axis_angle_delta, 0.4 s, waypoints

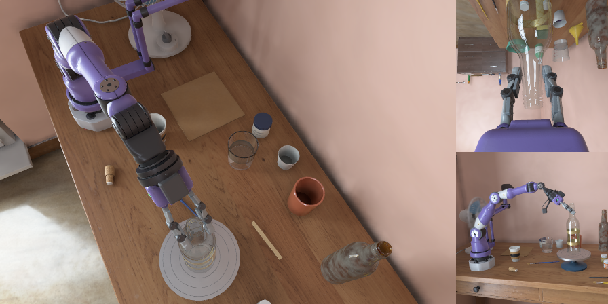R 530 69 1053, 73 10 -67, -14 99 0, 31. Camera 657 28 1605, -38 25 -89, 48 88 5

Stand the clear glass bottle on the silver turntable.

position: -0.1 0.1 -0.2; rotation: -0.39 0.78 0.49 0.1; gripper: 6.2
